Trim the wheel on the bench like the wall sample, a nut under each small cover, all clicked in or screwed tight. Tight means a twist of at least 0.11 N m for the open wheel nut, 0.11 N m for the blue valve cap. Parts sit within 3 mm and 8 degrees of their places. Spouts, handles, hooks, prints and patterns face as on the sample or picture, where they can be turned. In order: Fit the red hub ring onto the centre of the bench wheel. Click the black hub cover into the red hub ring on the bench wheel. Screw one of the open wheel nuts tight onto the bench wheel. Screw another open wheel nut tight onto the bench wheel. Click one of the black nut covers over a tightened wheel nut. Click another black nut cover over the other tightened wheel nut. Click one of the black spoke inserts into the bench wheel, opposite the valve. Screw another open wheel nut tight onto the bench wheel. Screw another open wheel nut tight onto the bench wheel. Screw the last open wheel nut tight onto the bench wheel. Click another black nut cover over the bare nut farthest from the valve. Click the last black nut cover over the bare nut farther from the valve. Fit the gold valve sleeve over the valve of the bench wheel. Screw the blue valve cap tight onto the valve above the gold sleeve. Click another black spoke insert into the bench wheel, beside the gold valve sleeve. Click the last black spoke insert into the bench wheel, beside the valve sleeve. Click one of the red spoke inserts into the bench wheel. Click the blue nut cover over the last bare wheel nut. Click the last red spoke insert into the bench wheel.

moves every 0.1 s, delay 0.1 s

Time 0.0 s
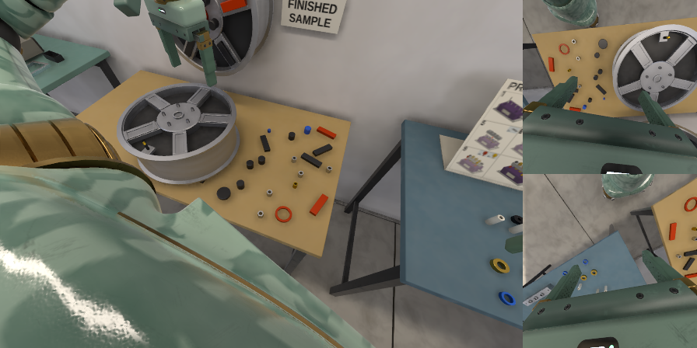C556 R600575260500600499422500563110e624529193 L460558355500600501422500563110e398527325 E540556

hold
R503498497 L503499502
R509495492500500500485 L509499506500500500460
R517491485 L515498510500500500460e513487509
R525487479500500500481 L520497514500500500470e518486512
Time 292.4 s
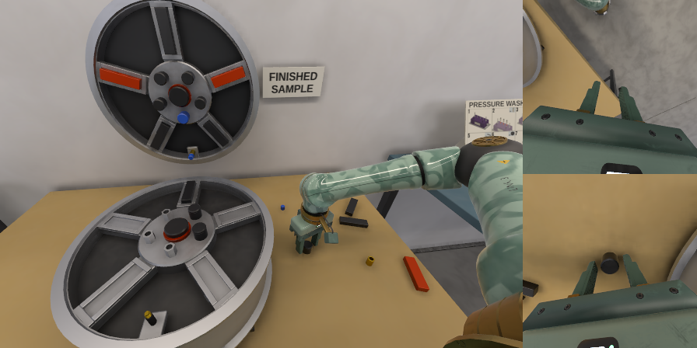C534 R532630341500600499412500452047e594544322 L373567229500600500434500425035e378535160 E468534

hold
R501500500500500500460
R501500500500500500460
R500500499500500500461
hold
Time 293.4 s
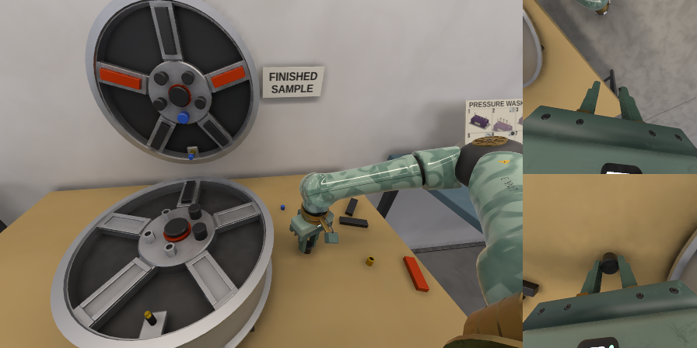C534 R532627341500600499412500452029e595543321 L373567229500600500434500425035e378535160 E468534

R497455500
R490450499500500499500
R484448498e490478505
R479449498e486475507
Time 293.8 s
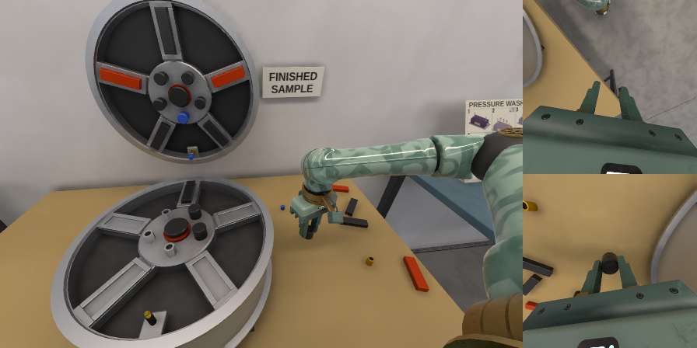C534 R529607341500600499412500452029e595536321 L373567229500600500434500425035e378535160 E468534

R477450498e482476507
R472453498e477474508
R466458497e471471509
R459466497
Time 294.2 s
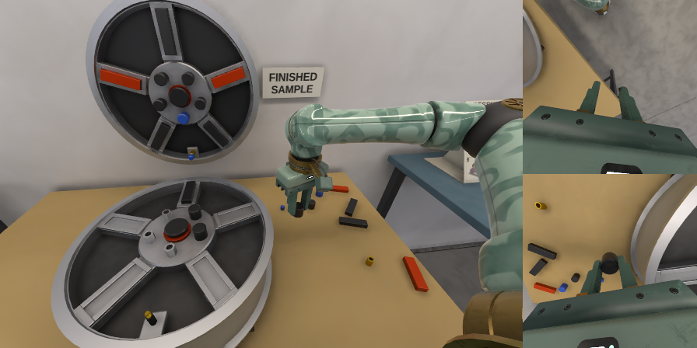C534 R517586341501600499412500452029e585524324 L373567229500600500434500425035e378535160 E468534

R453474497
R449484497
R447492497
R446498497
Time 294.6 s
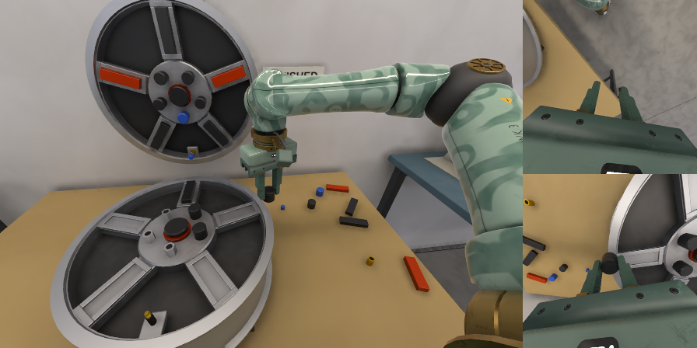C534 R496576339502600499412501452029e564515328 L373567229500600500434500425035e378535160 E468534

R445500497
R445500496
R446500496
R446501497
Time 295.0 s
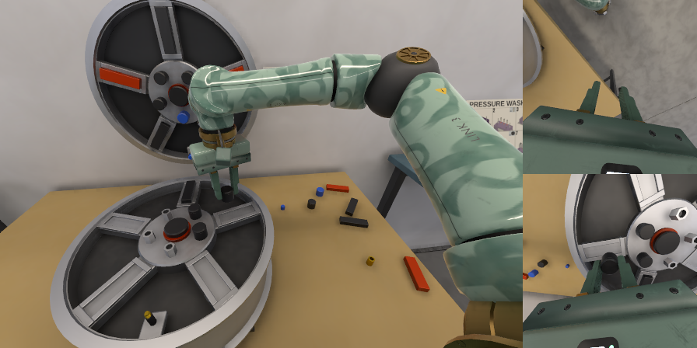C534 R472576337502600499412501452029e539514328 L373567229500600500434500425035e378535160 E468534

R446501498
R451503498
R457506498
R467509498
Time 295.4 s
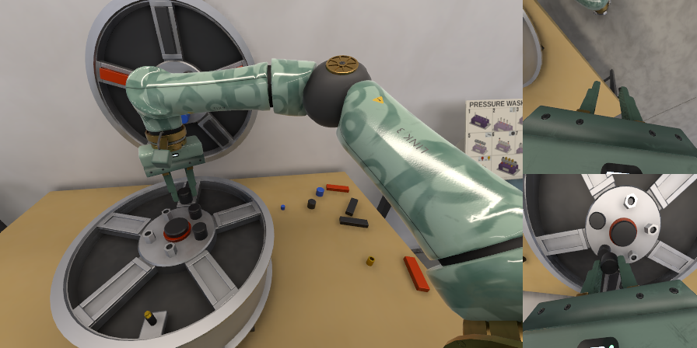C534 R449576336502600499412501452029e517518322 L373567229500600500434500425035e379535160 E468534

R477512499
R488512501
R497509501
R501505501
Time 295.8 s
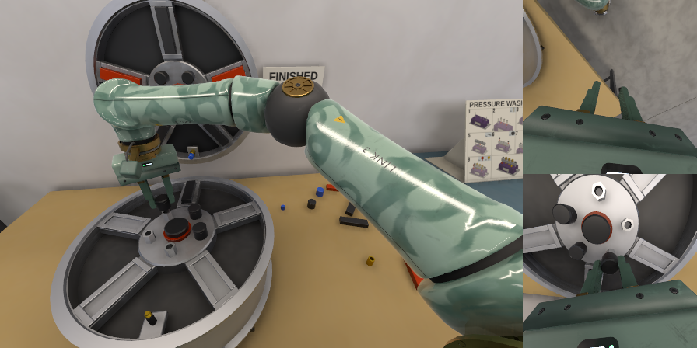C534 R440581335501600499412500452029e510522319 L373567229500600500433500425035e379535160 E468534

R501501500
hold
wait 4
R500500500
R500502499
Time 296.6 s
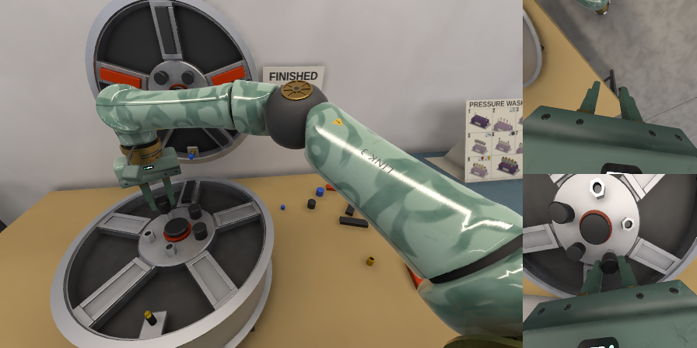C534 R440582335501600499412500452029e510523319 L373567229500600500434500425035e378535160 E468534

R500504499500500501500
R501505499
R501505500
R501505500
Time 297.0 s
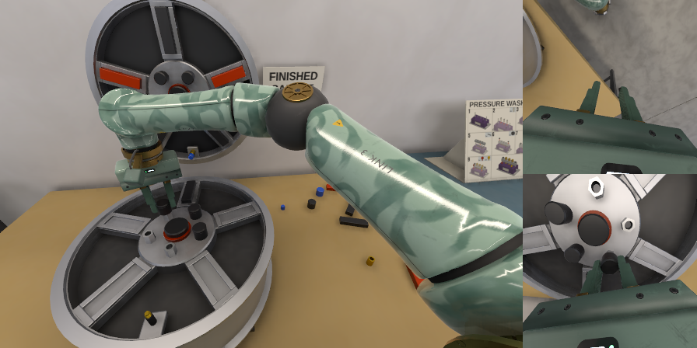C534 R440584335500600499412500452029e511524320 L373567229500600500434500425035e378535160 E468534

R500504499
R500504499
R500505500
R501505500
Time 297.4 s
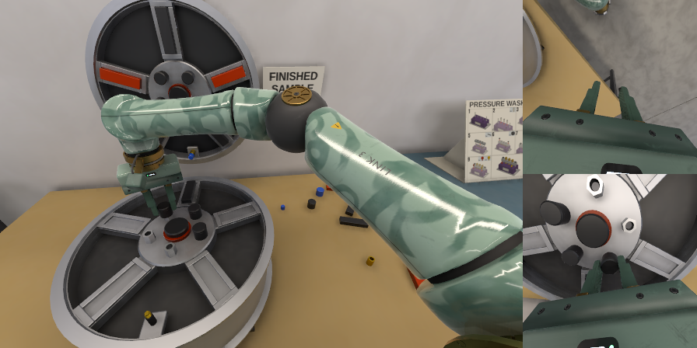C534 R440587335500600499412500452029e511525320 L373567229500600500434500425035e378535160 E468534

R501504500
R501504500
R500505499
R500505499
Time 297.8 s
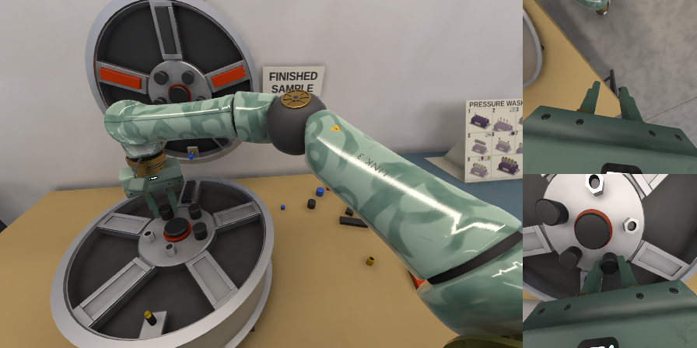C534 R440589335500600499412500452029e511526321 L373567229500600500434500425035e378535160 E468534

R500505500
R501505499
R501507499
R501510500
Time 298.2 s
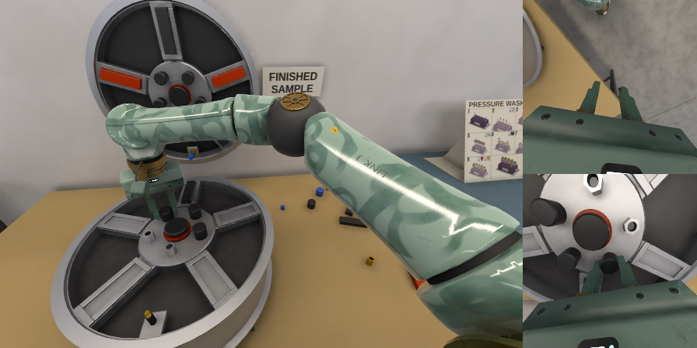C534 R440590335500600500412499452029e511527321 L373567229500600500433500425035e378535160 E468534

hold
R501511500
R501510499
hold
hold
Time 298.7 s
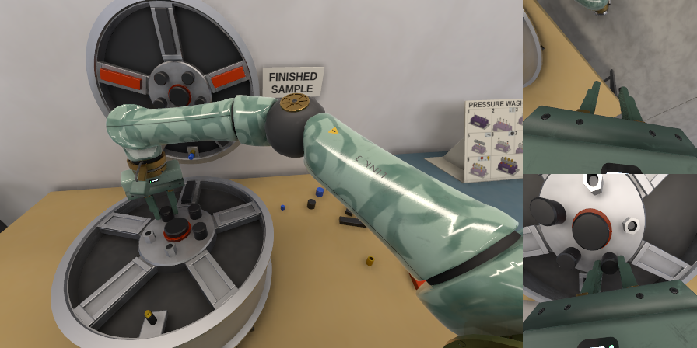C534 R440590336500600499412499452029e511527321 L373567229500600500434500425035e378535160 E468534

R501507499
R501504499
R501500499
R501498499
R501497499
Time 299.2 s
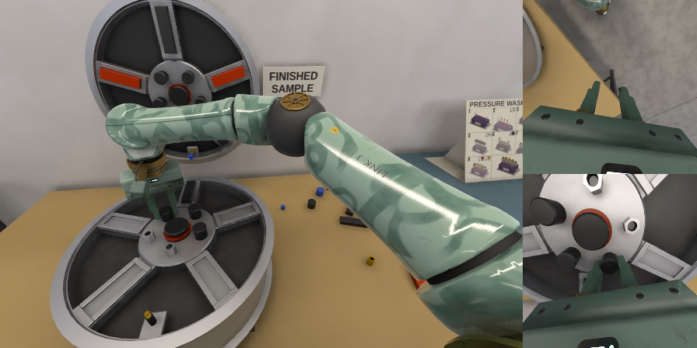C534 R440590335500600499412499452029e511527321 L373567229500600500434500425035e379535160 E468534

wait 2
R501498499500500499510
R501498499500500499509
hold
R500499499
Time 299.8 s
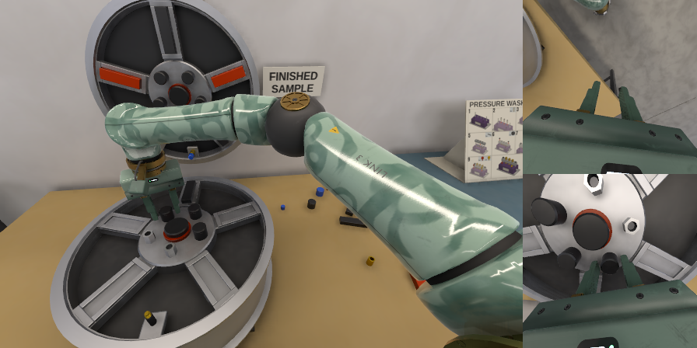C534 R440589335500600499412500452038e511527321 L373567229500600500433500425035e378535160 E468534

R500492500
R503483501
R516479506
R529479514e530482509
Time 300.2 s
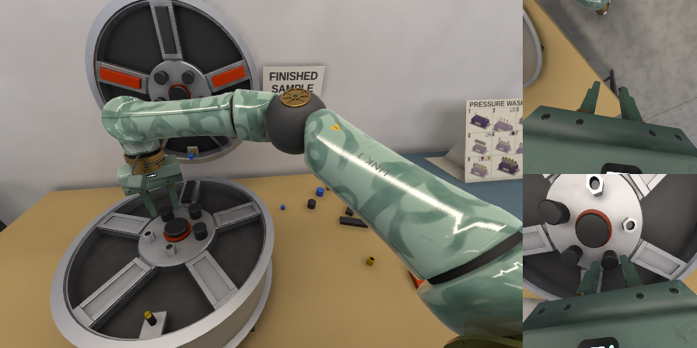C534 R441584336501600499412500452038e514523322 L373567229500600500433500425035e379535160 E468534

R540486520
R546494522500500500503
R548499523
R548499523
